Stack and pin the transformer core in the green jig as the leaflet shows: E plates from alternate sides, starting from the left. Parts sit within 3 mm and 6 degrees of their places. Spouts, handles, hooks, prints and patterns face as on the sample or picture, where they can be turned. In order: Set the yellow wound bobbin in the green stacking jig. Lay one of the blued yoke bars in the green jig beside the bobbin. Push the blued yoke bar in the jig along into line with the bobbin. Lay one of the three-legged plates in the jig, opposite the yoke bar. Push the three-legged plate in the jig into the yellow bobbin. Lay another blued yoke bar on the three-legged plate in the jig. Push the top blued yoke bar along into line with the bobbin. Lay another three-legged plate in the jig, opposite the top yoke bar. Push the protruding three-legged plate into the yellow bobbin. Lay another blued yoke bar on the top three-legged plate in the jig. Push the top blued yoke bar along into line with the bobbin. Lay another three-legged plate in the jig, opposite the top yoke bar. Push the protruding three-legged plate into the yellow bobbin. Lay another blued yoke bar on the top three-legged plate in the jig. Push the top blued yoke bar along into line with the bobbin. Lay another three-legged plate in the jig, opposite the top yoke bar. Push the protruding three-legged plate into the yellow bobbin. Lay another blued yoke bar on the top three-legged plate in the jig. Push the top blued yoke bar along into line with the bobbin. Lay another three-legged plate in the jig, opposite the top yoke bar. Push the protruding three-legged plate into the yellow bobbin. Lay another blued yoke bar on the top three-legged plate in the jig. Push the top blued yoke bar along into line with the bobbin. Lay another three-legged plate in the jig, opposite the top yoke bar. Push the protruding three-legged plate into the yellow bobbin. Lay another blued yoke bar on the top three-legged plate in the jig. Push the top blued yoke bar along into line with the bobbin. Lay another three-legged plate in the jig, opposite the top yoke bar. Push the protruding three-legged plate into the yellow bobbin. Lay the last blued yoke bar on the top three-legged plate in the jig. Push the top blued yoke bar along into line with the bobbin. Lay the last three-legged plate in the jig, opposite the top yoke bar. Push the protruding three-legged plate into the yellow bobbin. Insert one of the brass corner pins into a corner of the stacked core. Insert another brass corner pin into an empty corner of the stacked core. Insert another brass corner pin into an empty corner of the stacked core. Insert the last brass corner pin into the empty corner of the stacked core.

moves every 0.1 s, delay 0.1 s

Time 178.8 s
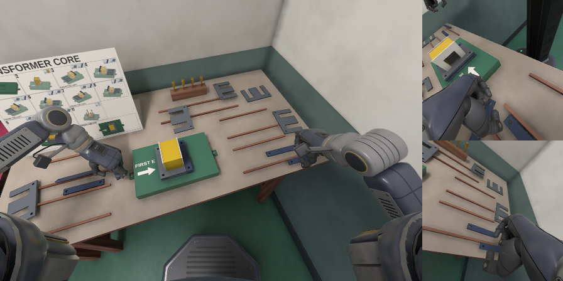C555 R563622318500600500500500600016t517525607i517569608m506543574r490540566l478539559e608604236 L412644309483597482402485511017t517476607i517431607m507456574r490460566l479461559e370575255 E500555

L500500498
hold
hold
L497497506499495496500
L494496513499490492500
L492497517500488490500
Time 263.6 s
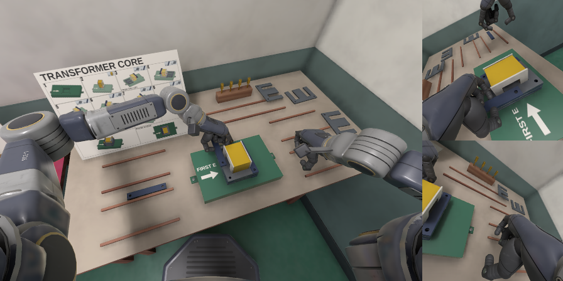C555 R563622317500600500500500600028t516517607i516576608m506544574r490540566l479540559e622565238 L501635330504596473404496472008t518470607i518438608m507455562r490457556l478458551e404580303 E500555

hold
L499500499
hold
hold
L500499499
L500500499t501495498i501506498
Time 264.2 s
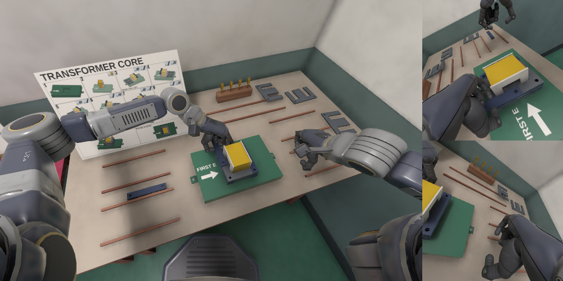C555 R563622317500600500500500600028t516517607i516576608m506544574r490540566l479540559e622565238 L501635330504596474404496472008t518470607i518438608m507455562r490457556l478458551e404580304 E500555

Lt500498499i500502499
Lt500501500i500499500
Lt500503500i500498500
Lt500504501i500496500
L499499499t499505500i499495500
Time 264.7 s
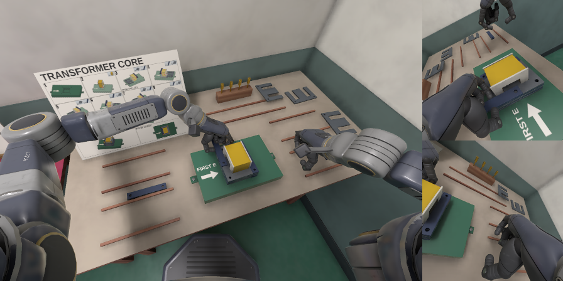C555 R563622317500600500500500600028t516517607i516576608m506544574r490540566l479540559e622565238 L501635330504596474404496472012t518473607i518436608m507455562r490457556l478458551e405580304 E500555

L499498499i499494500m500501505r500502504l500502504
L499495499t499501499i499495500m500501506r500501503l500501503
L498493500501499500500i500499500m500499507r500502506l501502506
L493494505502493500500m500500506r500501504l501501504
L486496511503487499500m500501505r500500504l501501504e485493492
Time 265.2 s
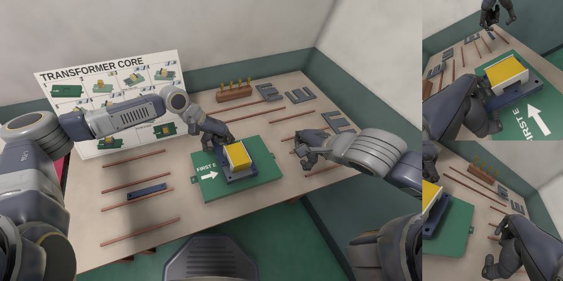C555 R563622317500600500500500600028t516517607i516576608m506544574r490540566l479540559e622565238 L500633331505597475406497467017t517475606i517431608m507455570r490459562l479461557e403579303 E500555

L482497514504485499500m500501504r500500502
L482497515505486499500r500500502l500500502
L482499519503491500500
L481501523r500500502
L486503519r500501501
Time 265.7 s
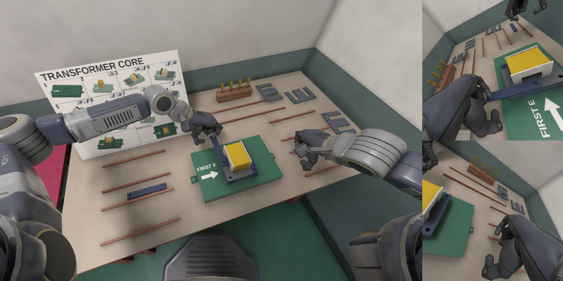C555 R563622317500600500500500600028t516517607i516576608m506544574r490540566l479540559e622565238 L491633342510598482414500450016t517475606i517431608m507456574r490459565l478461560e396578299 E500555

L492506511r500501501
L497509504e501503500
L499509499e501502500
L501506494e499501499
L503502489
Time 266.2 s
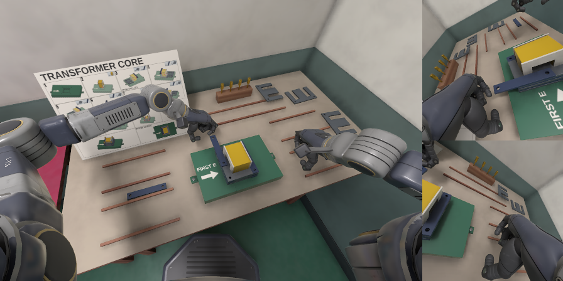C555 R563622317500600500500500600028t516517607i516576608m506544574r490540566l479540559e622565238 L489637344510598482414500450016t517475606i517431608m507456574r490460566l478461560e397579298 E500555

L505500485
L506499482
L506499481
L507499481
L506499484
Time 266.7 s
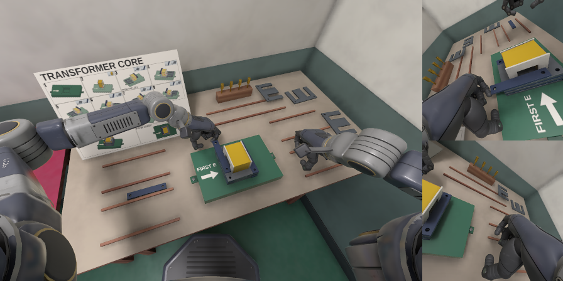C555 R563622317500600500500500600028t516517607i516576608m506544574r490540566l479540559e622564238 L493637335510598482414500450016t517475606i517431608m507456574r490460566l478461560e395579297 E500555

L504499487e499497500
L502500491e499497500
L502500494e499499500
hold
L500499498
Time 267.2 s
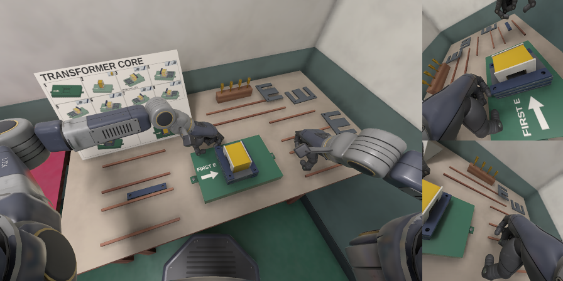C555 R563622317500600500500500600028t516517607i516576608m506544574r490540566l479540559e622565238 L494637331510598482414500450016t517475606i517431608m507456574r490460566l478461560e395578297 E500555

hold
hold
hold
L500500498
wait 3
L491495500501497500500
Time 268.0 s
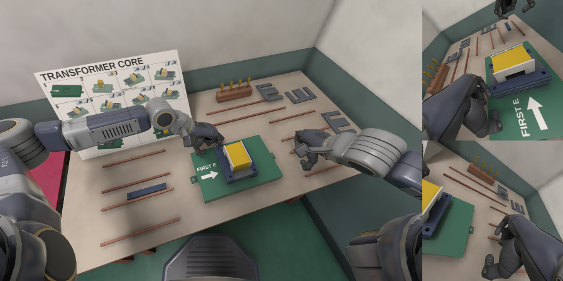C555 R563622317500600500500500600028t516517607i516576608m506544574r490540566l479540559e622565238 L494637331510598482414500450016t517475606i517431608m507456574r490460566l478461560e395578297 E500555

L482491500502493500500
L471488497502488501500
L464487494502484502500e473484475
L461487492503483503500e472483471
L461488491503483503500e476488469
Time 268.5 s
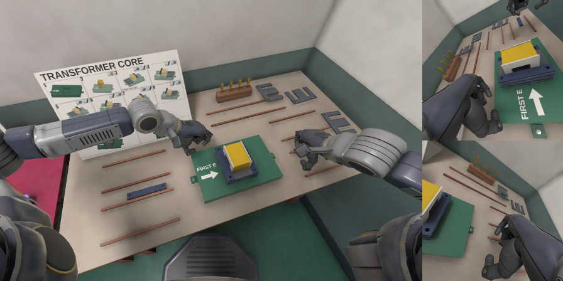C555 R563622317500600500500500600028t516517607i516576608m506544574r490540566l479540559e623565238 L481632330511599488425500433016t517475606i517431608m507456574r490460566l478461560e383572286 E500555

L462489491502483503500e477491467
L462490491502483503500e480492466
L462490490502483503500e483494465
L462490490502483503500e485495464
L462491490501482503500e488492466
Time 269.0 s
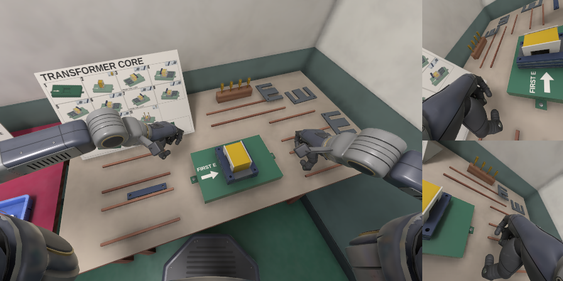C555 R563622317500600500500500600028t516517607i516576608m506544574r490540566l479540559e623565238 L460626326509600496451501413016t517475606i517431608m507456574r490460566l478461560e372568266 E500555

L462491490501482503500e491493466
L462492490501483504500e492494466
L462493490501483504500e494495466
L464494490500484504500e496494470
L466495491500484503500e498493473
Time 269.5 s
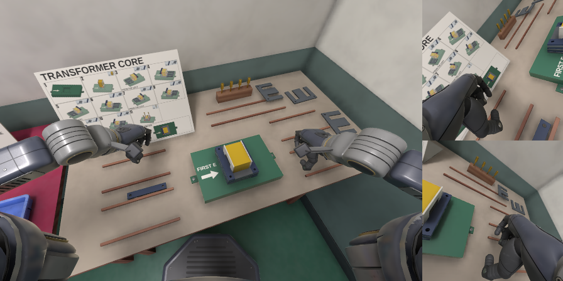C555 R563622317500600500500500600028t516517607i516576608m506544574r490540566l479540559e623565239 L439622321504600500482501402016t517475606i517431608m507456574r490460566l478461560e368565247 E500555

L472499492500487503500
L479501494500491502500
L489502496500495501500
hold
hold
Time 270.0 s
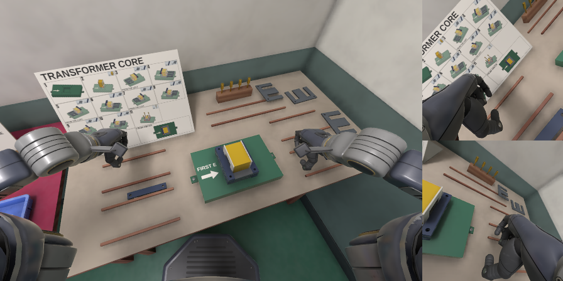C555 R563622317500600500500500600028t516517607i516576608m506544574r490540566l479540559e623565239 L428622318500600501500501400016t517475606i517431608m507456574r490460566l478461560e368564239 E500555

hold
hold
B500499500
B502493500
B506481500
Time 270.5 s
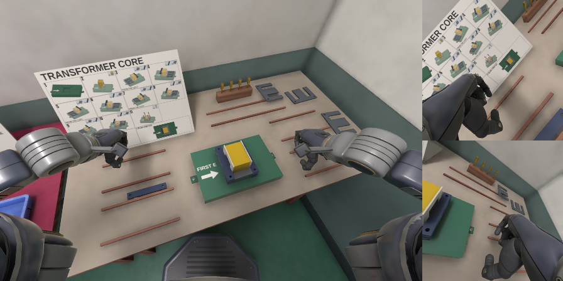C555 R563621317500600500500500600028t516517607i516576608m506544574r490540566l479540559e624565239 L428622318501600500500500400016t517475606i517431608m507456574r490460566l478461560e369564240 E500555

L502499500 B511467500
B515455500
B517447500
B518443500
B518443500
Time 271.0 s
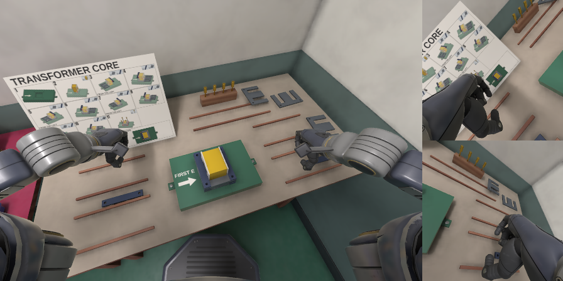C555 R563622317500600500500500600028t516517607i516576608m506544574r490540566l479540559e622564238 L428622318500600500500500400016t517475606i517431608m507456574r490460566l478461560e367564240 E500555

B517447501
B515454501
L498500499500500500500 B512464500
B507477500
B503490500
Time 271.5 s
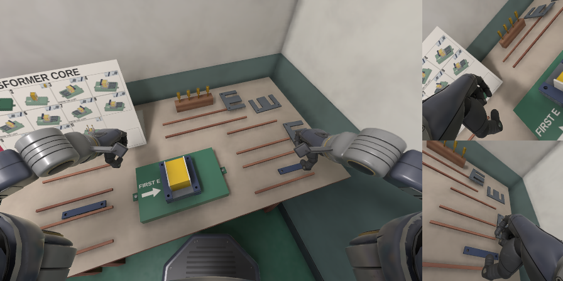C555 R562622317499600500500500600028t516517607i516576608m506544574r490540566l479540559e621564238 L427621318499600500500500400016t517475606i517431608m507456574r490460566l478461560e366564239 E500555

hold
hold
hold
hold
hold
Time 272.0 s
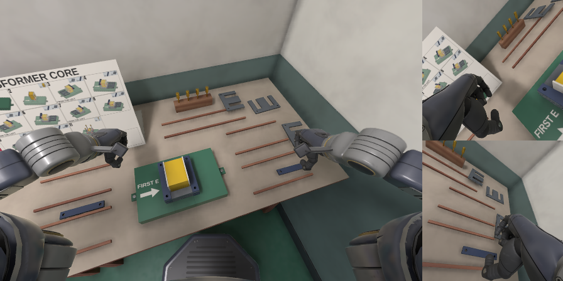C555 R563622317500600500500500600028t516517607i516576608m506544574r490540566l479540559e623565239 L428622318500600500500500400016t517475606i517431608m507456574r490460566l478461560e368564240 E500555

hold
hold
hold
R499498510500505501500
R498498523500510502500
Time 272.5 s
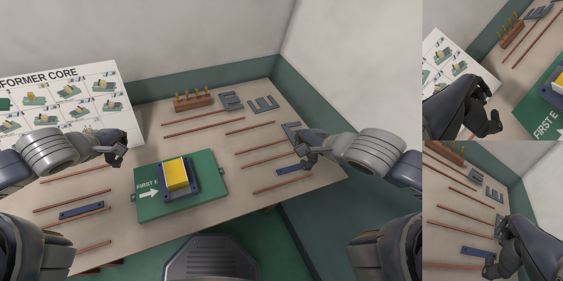C555 R563621319499600500503500600028t516517607i516576608m506544574r490540566l479540559e623565241 L428622318500600500500500400016t517475606i517431608m507456574r490460566l478461560e368564240 E500555

R498501534500514502500
R497504540501516503500e493512547
R497505542501518503500e489511548
R497506541501518503500e485512546
R497507541502518503500e482513543
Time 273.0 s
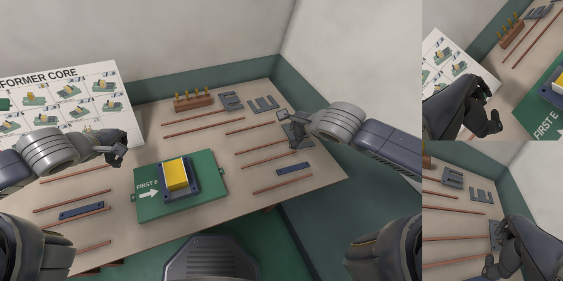C555 R561624340494600501533501594028t516517607i516576608m506544574r490540566l479540559e618572265 L428622318500600500500500400016t517475606i517431608m507456574r490460566l478461560e368564239 E500555

R497509542502518502500e481511541
R497509542502518502500e478509540
R496509542502518503500e476509537
R496509542502518503500e474509535
R497510541502518502500e471508534
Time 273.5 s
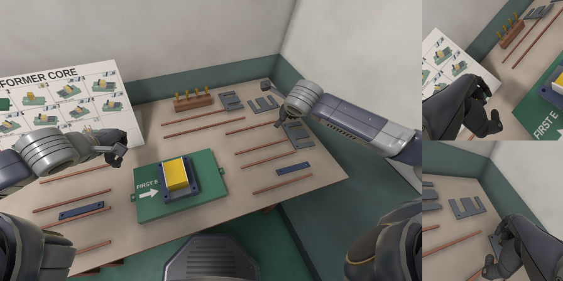C555 R559629364490599507563501578028t516517607i516576608m506544574r490540566l479540559e606577286 L428622318500600500500500400016t517475606i517431608m507456574r490460566l478461560e368564239 E500555

R497510541503518502500e469506532
R497510541503518502500e466505531
R497511542503518502500e463504530
R497512542503518501500e459502529
R497512540503517501500
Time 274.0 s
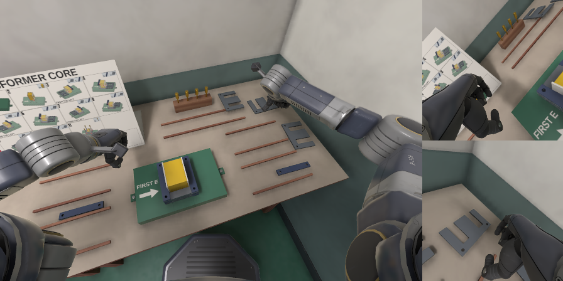C555 R557636388490599514585501552028t516517607i516576608m506544574r490540566l479540559e587579303 L428622318500600500500500400016t517475606i517431608m507456574r490460566l478461560e368564239 E500555

R497512536503515501500
R498512528503512501500
R499510520503509501500
R500505510502505500500
hold
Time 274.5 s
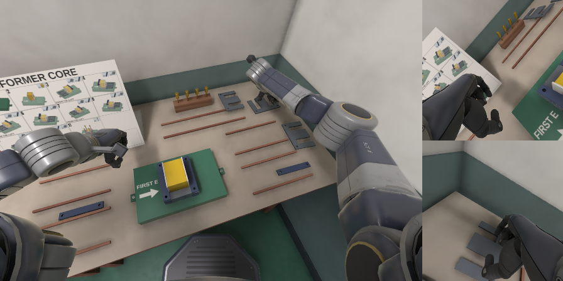C555 R556641401492598519594501534028t516517607i516576608m506544574r490540566l479540559e568580311 L428622318500600500500500400016t517475606i517431608m507456574r490460566l478461560e368564239 E500555

R501499499
hold
R501501499
R502508499
R502516499
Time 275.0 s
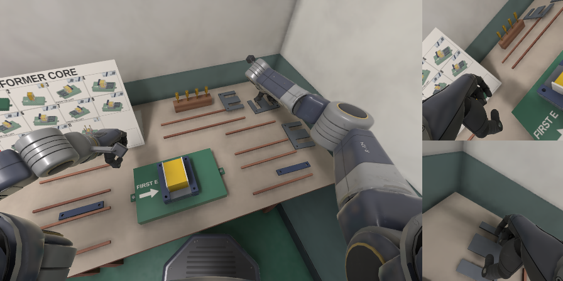C555 R557643402492598519594501534028t516517607i516576608m506544574r490540566l479540559e568581311 L428622318500600500500500400016t517475606i517431608m507456574r490460566l478461560e368564239 E500555

R502519499
R501517499
R501509499
hold
hold
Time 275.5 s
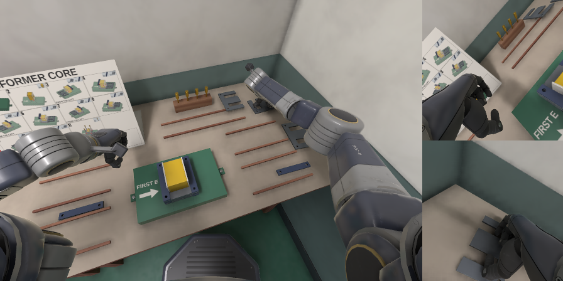C555 R557650402492598520594501534028t516517607i516576608m506544574r490540566l479540559e566584311 L428622318500600500500500400016t517475606i517431608m507456574r490460566l478461560e368564239 E500555

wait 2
Rt501504500i501495500
Rt501505500
Ri501495500
Rt500499500i500499500
Rt500504498i500494497m500500499r500500499l500500499
R500500499t500510497i501489495m500500497r500500497l500500497
Rt501515496i502486494
